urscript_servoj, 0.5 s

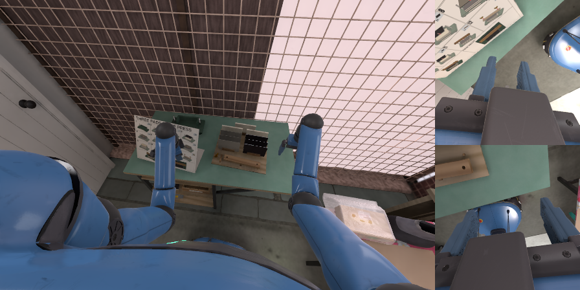R joints 2 33 79 0 -112 -2, 615 -234 264, 0 0 -100, 0 -100 0, 94. L joints 15 9 112 0 -113 -65, 482 321 247, 14 4 -99, -76 -64 -13, 34. Torso joints 784. Base. Camera 98 17 941, 58 14 -81, 24 -97 0
servoj([0.0345, 0.5766, 1.3727, -0.0008, -1.9497, -0.0350]) # right
rq_move(0) # right
servoj([0.2570, 0.1595, 1.9509, 0.0003, -1.9697, -1.1316]) # left
rq_move(162) # left
set_torso([0.784])
set_base([0.000, 0.000, 0.0000])

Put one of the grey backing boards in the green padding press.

servoj([0.0359, 0.5764, 1.3727, 0.0005, -1.9496, -0.0359]) # right
servoj([0.2548, 0.1599, 1.9507, -0.0011, -1.9702, -1.1299]) # left
set_base([0.044, 0.029, -0.2087])
